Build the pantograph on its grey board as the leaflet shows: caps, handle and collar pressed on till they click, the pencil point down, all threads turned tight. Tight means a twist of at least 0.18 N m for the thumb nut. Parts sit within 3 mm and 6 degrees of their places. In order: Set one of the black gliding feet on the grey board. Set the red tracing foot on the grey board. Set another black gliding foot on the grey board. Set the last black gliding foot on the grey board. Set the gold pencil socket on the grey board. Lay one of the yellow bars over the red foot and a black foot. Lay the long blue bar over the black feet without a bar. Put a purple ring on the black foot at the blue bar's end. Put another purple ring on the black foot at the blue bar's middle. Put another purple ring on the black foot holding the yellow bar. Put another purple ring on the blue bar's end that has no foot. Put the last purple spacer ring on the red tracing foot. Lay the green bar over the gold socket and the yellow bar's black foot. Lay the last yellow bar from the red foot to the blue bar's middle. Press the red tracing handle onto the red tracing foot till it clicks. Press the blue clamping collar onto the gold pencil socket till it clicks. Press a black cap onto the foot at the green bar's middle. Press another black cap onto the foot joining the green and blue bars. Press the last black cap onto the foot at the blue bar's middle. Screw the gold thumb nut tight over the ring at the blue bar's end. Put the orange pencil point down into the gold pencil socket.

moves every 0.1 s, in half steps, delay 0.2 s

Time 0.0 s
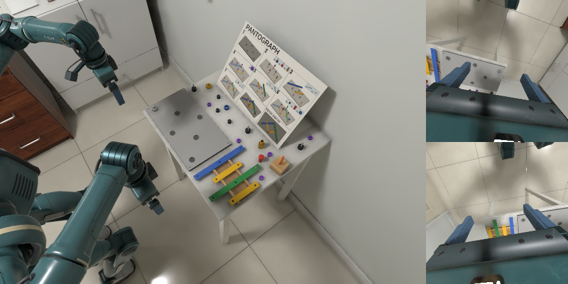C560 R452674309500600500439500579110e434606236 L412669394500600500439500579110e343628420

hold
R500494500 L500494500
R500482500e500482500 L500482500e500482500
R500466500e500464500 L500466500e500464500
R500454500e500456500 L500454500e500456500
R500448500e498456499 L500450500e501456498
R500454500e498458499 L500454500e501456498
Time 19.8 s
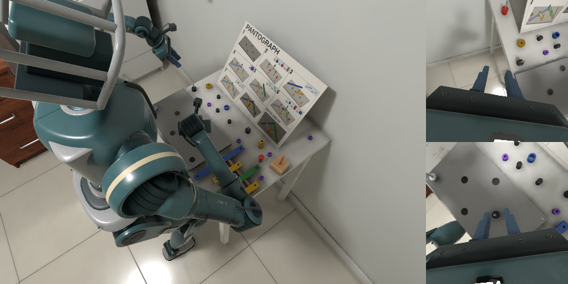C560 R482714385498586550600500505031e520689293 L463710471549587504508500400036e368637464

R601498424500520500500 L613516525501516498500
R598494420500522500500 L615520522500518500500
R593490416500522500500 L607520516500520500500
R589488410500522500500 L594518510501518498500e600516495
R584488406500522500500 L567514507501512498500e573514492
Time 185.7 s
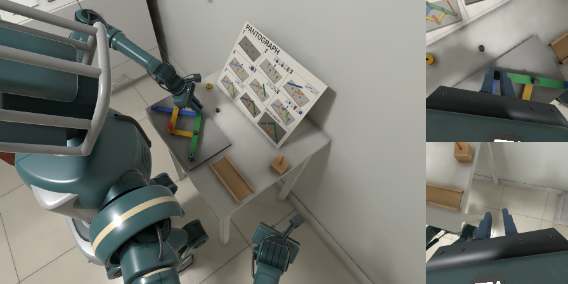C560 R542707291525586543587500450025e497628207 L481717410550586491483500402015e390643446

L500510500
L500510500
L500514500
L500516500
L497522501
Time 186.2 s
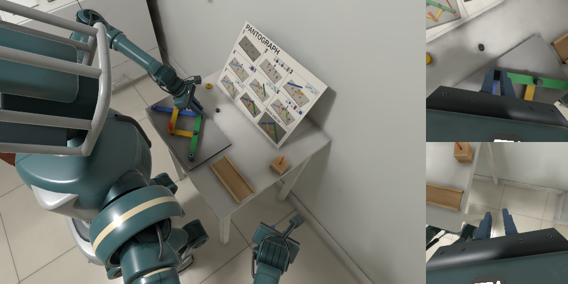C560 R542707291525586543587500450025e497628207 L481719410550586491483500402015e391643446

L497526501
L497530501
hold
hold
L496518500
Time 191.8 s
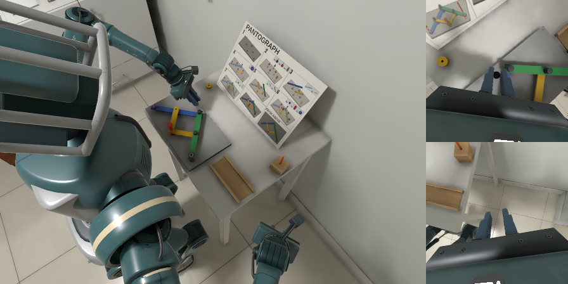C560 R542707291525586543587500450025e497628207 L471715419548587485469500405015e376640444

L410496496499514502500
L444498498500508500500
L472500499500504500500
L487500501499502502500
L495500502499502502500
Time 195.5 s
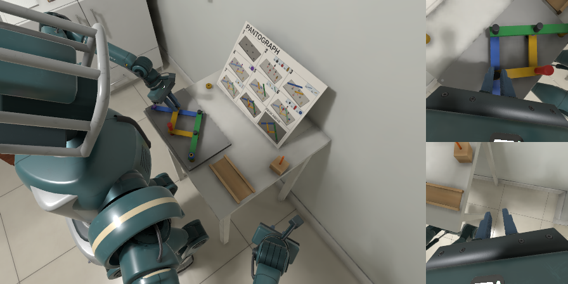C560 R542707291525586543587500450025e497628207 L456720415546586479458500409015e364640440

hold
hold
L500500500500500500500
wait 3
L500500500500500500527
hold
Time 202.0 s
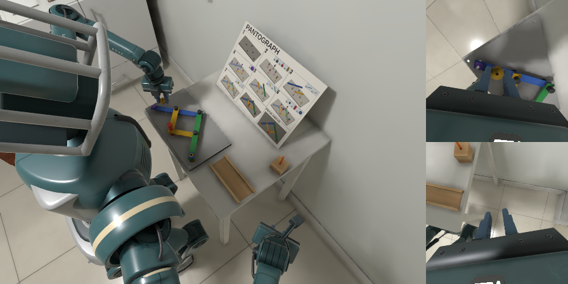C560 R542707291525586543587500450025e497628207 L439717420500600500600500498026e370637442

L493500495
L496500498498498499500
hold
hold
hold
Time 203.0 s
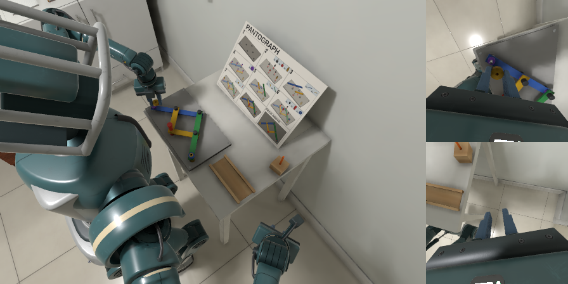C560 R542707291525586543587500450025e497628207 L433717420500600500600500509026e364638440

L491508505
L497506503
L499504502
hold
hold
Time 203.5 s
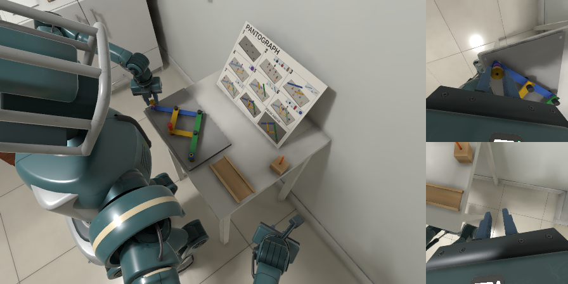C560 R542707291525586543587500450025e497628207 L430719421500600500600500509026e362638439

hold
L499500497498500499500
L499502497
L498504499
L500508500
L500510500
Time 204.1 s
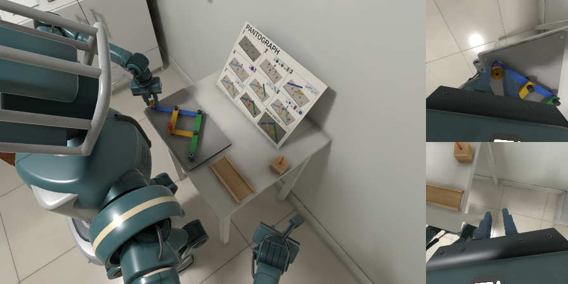C560 R542707291525586543587500450025e497628207 L430720421501600500600500509026e361638438

L500510500
L500508500
L500504500
hold
hold
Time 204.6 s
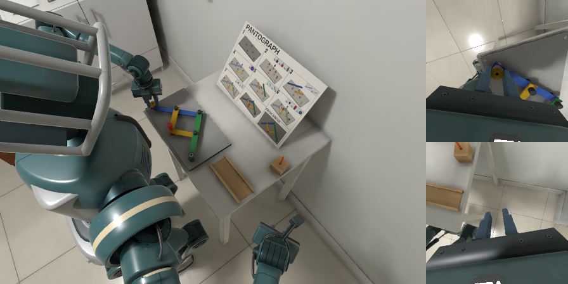C560 R542707291525587543587500450025e497628207 L430722421501600500600499509026e362639439

L498500499499548502500
L498500499499596502500
L498500499499610502500
L498500499499612502500
L498500499499614502500
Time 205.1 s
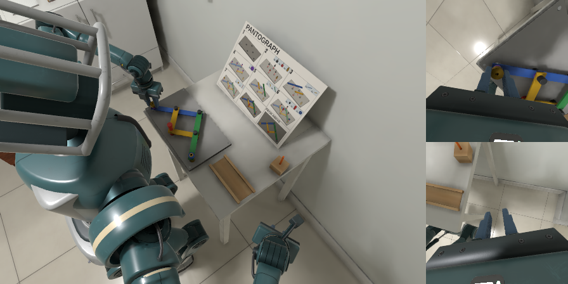C560 R542707291525587543587500450025e497628207 L430722421501600499588499453025e362639439

L500500500499614502500
L500500500502614501500
L500500500502616501500
L500500500502616501500
L500500500502614501500
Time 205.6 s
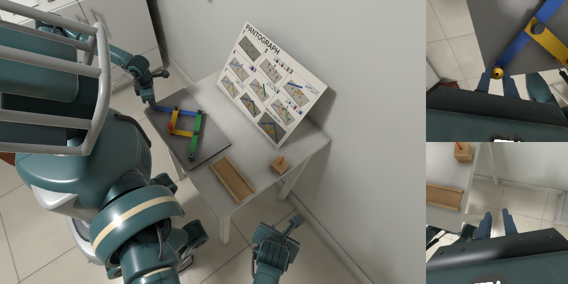C560 R542707291525587543587500450025e497628207 L430722421500600499499499400025e362639439

L500500500502614501500
L501500498502614501500
L501500498502616501500
L501500498500616500500
L501500498500614500500
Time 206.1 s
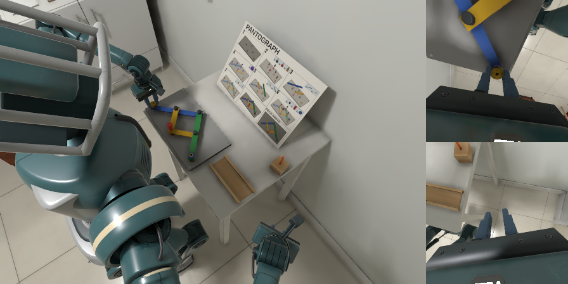C560 R542707291525587543587500450025e497628207 L430722422500600500411500455025e362639439

L499500497500616500500
L499500497500614500500
Re499500502 L499500497502614501500e504494502
L499500497502614501500
L499500497499614502500
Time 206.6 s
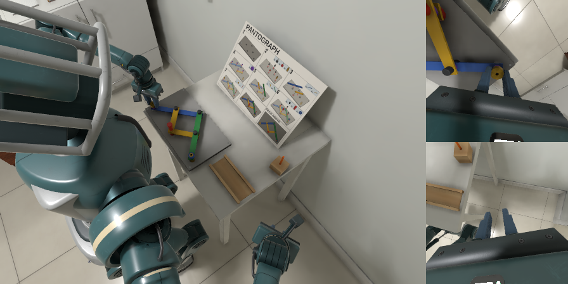C560 R543707291525587543587500450025e497628207 L431722422501600500419501559025e362639439

L499500497499616502500
L499500497502608501500
L498500499502566501500
L498500499501524503500
hold
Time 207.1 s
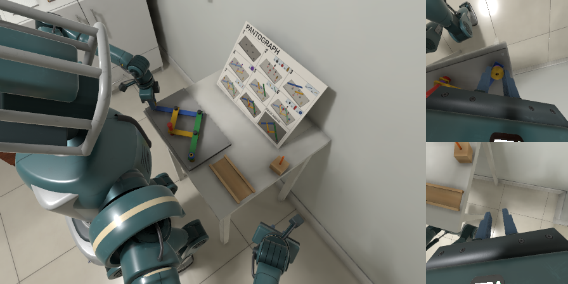C560 R542707291525587543587500450025e497628207 L431722421502600499500501600025e362639439

hold
L498500499500498500512
hold
hold
hold
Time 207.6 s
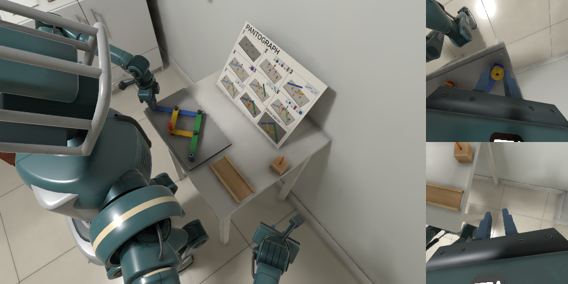C560 R542707291525586543587500450025e497628207 L430722421501600499502501600037e362639439

L500500500500492500500
L500500500500452500500
L500500500500408500500
L500500500500390500500
L498500499500388500500
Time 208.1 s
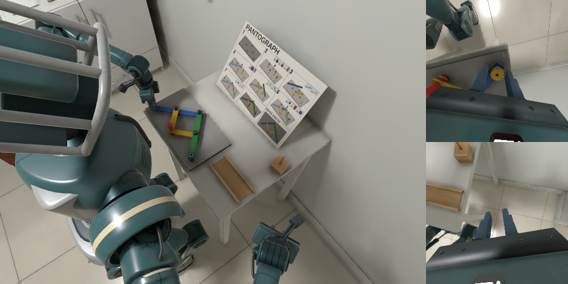C560 R542707291525586543587500450025e497628207 L430722421501600500466501594037e362639439

L500498500500386500500
L500500500500386500500e503496503
L500500500500384500500
L499500502501386498500
L499500502500386500500
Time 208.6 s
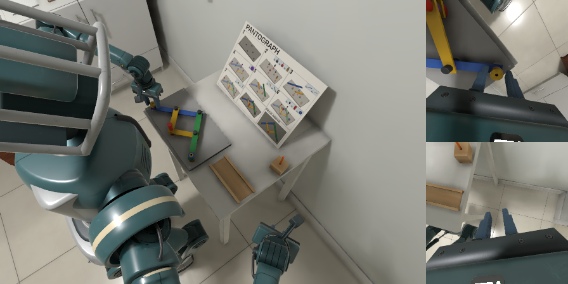C560 R543707291525586543587500450025e497627207 L430722421500600500401500513037e362639439

L500500500498386499500
L500500500498386499500
L500500500500386500500
L500500500500386500500
L500500500501386498500
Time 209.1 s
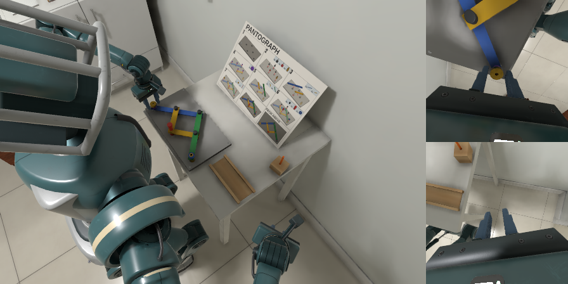C560 R542707291525586543587500450025e497627207 L430722421500600499443500418037e362640439

Re499500502 L500500500501386498500e502494501
L500500500500386500500
L502498501500386500500
L498502499500386500500
L498500499500386500500
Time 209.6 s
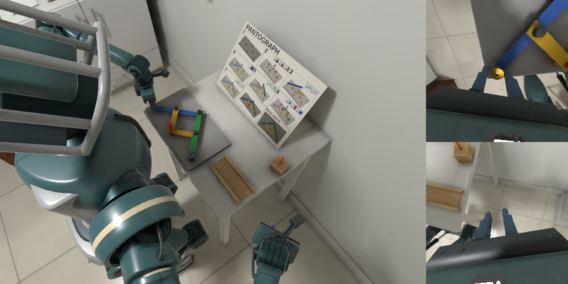C560 R542707291525586543587500450025e497627207 L430722421500600500546500411037e362639439

L500500500500386500500
L500500500500386500500
L500500500500386500500
L500500500501386498500
L500500500500388500500
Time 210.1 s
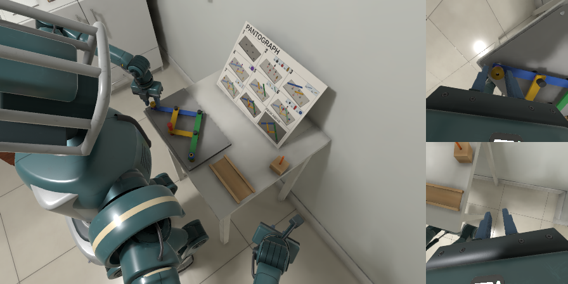C560 R542707291525586543587500450025e497627207 L430722421500600499600500501037e362640439

L500500500498388499500
L501500498498394499500
L500500500500432500500
L500500500
hold
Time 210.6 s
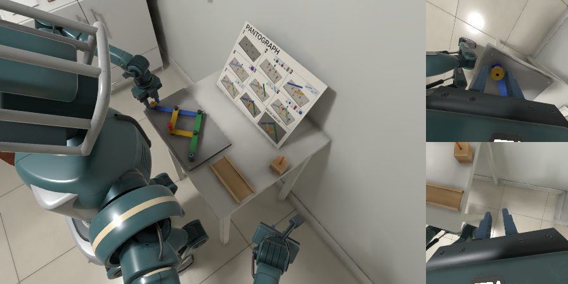C560 R542707291525586543587500450025e497627207 L430722421501600499559500581037e361640438

hold
L500500500500500500463
hold
hold
hold
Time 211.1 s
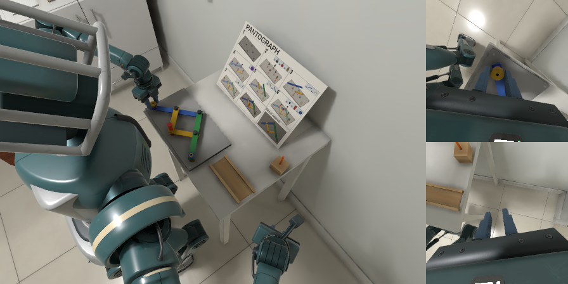C560 R542707291525587543587500450025e497627207 L430722421501600499558500581027e361640438

L499500497500526500500
L499500497500572500500
L499500497500604500500
L499500497500614500500
L499500497500616500500
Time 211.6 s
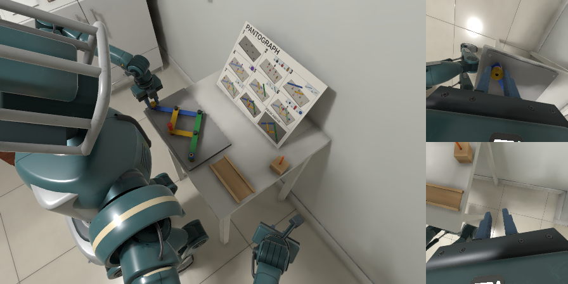C560 R542707291525587543587500450025e497627207 L430722421501600499588500547027e361640438

L499500497500618500500
L499500497500616500500
L499500497500616500500
L499500497502616501500
L498500499502616501500
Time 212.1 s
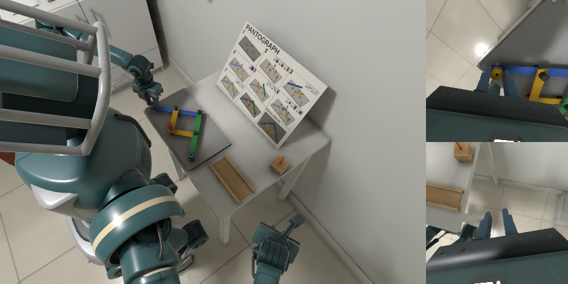C560 R542707291525587543587500450025e497627207 L431722421501600499582499443027e361641438

L498500499499616502500
L498500499499616502500
L498500499501614503500e503496503
L498500499502614501500
L498500499502616501500
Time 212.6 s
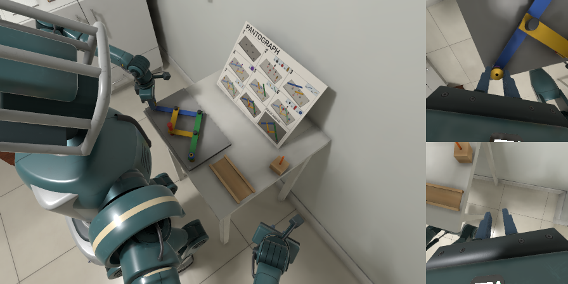C560 R543707291525586543587500450025e497627207 L431722421500600500487500401026e362641438

L498500499502614501500
L498500499502616501500
L498500499500614500500
L498500499500612500500
L498500499502614501500
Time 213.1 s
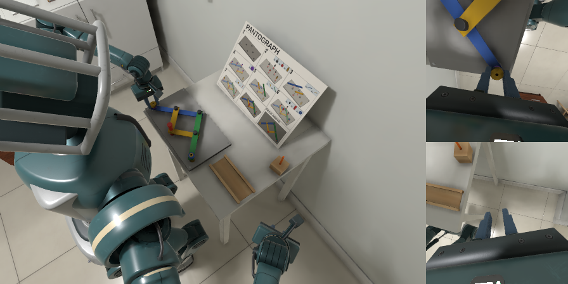C560 R542707291525587543587500450025e498627207 L431722421501600500406501466026e361640438

L498500499502614501500
Re499500502 L498500499499616502500e504494502
L500500500499614502500
L500500500502614501500
L500500500502614501500
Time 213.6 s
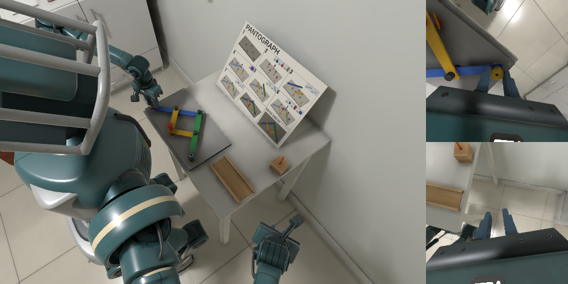C560 R542707291525586543587500450025e498627207 L430722421501600499427501568026e362640438

L500500500502616501500
L500500500500588500500
L500500500500542500500
L500500500502510501500
hold
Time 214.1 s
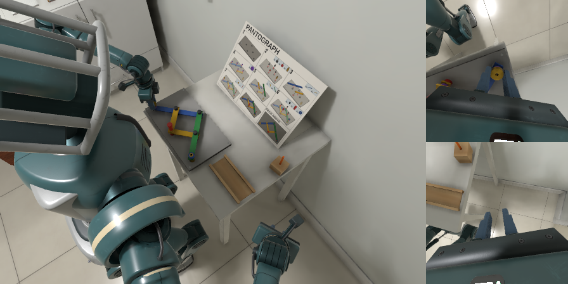C560 R542707291525586543587500450025e498627207 L430722421502600499501501600026e361640438

hold
L500500500500500500511
hold
hold
hold
L500500500500474500500
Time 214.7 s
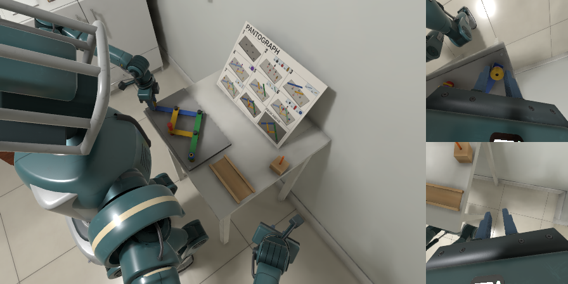C560 R542707291525586543587500450025e498627207 L430722421501600499502501600037e361640438

L500500500500428500500
L500500500500396500500
L500500500500388500500
L500500500500386500500
L500500500500386500500
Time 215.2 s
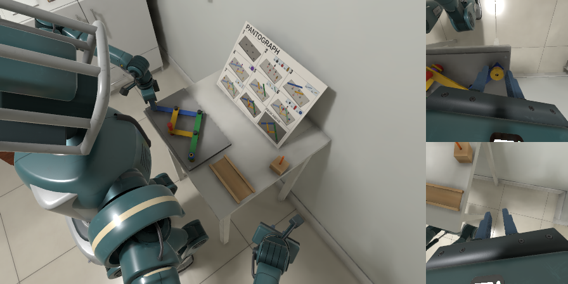C560 R542707291525586543587500450025e498627207 L430722421501600500447501585037e361640438

L500500500500386500500
L500500500498386499500
L500500500499386497500
L498500499500386500500
L500500500500384500500
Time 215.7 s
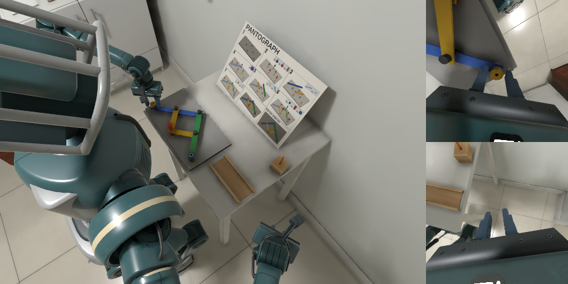C560 R542707291525586543587500450025e498627207 L430722421501600500400501492037e361641438

L500500500500386500500
L500500500500386500500
L500500500500386500500
L500500500500386500500e501496503
L500500500501386498500
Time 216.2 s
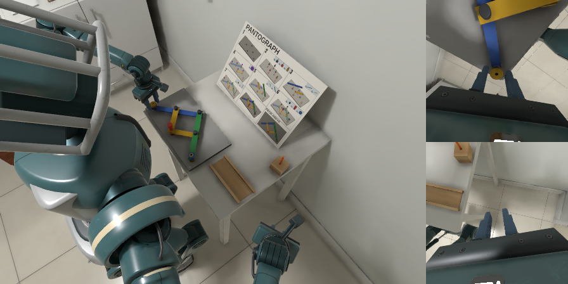C560 R542707291525586543587500450025e498627207 L430722421500600500462500408037e362641438

L500500500501386498500
L498500499500386500500
L502500501500384500500
L500500500500384500500
L500500500500386500500
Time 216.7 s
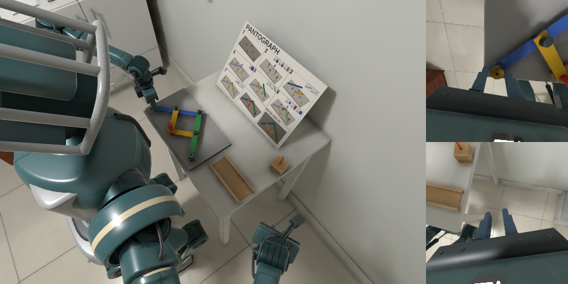C560 R542707291525586543587500450025e498627207 L430722421500600500564500423037e361641438

L500500500500388500500
L500500500501386498500
L500500500501386498500
L500500500498386499500
L502500501498386499500
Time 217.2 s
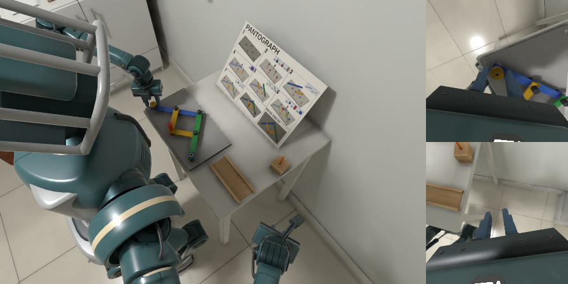C560 R542707291525586543587500450025e498627207 L430722421501600499598500522037e361641438

L500500500500412500500
L500500500500458500500
hold
hold
L500500500500500500463
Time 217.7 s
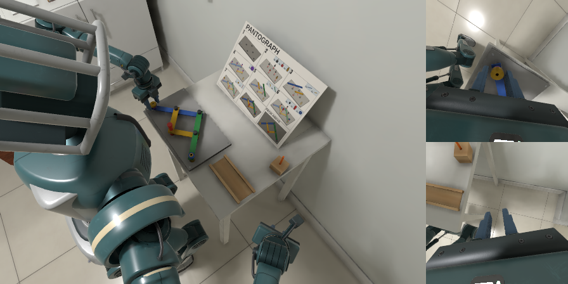C560 R542707291525586543587500450025e498627207 L430722421501600499558500581037e361641438

hold
hold
hold
L499500497500508500500
L499500497500550500500
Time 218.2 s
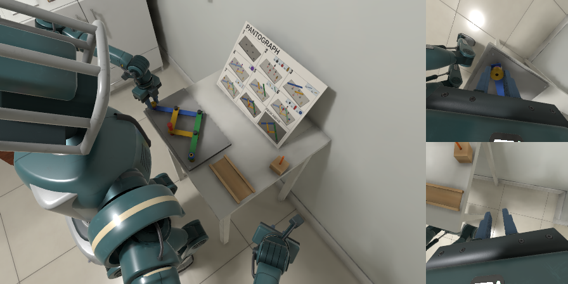C560 R542707291525586543587500450025e498627207 L430722421501600499558500582027e361641438

L499500497500592500500
L499500497500610500500
L499500497502616501500
L499500497502616501500
L499500497500616500500
